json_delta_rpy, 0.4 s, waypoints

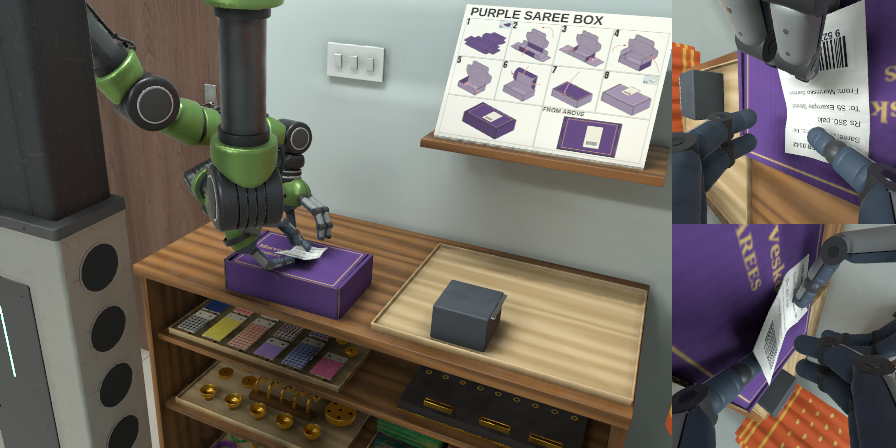R 426 -101 111, 65 -58 -49, 62 3 79, 22, tips 0 -22 146, 12 17 146, -12 17 146. L 497 -121 109, -30 -64 -71, 9 72 -69, 42, tips 0 29 145, 12 -31 147, -12 -30 147. Base. Camera -649 -695 715, 83 38 -41, 43 -90 3

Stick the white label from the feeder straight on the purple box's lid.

{"right": {"position": {"x": -15.5, "y": -0.8, "z": -0.1}, "rotation": {"roll": -0.2, "pitch": 0.2, "yaw": -0.1}, "grip": 0.15, "thumb": {"thumb_x": 0.0, "thumb_y": 3.4, "thumb_z": -0.6}, "index": {"index_x": 0.0, "index_y": -0.4, "index_z": -0.1}, "middle": {"middle_x": 0.0, "middle_y": -0.3, "middle_z": 0.0}}, "left": {"position": {"x": -1.5, "y": 1.8, "z": -7.5}, "rotation": {"roll": 0.0, "pitch": 0.1, "yaw": 0.0}, "grip": 0.55, "thumb": {"thumb_x": 0.0, "thumb_y": 27.4, "thumb_z": 1.0}, "index": {"index_x": 0.0, "index_y": -0.3, "index_z": 0.1}, "middle": {"middle_x": 0.0, "middle_y": -0.2, "middle_z": 0.4}}}
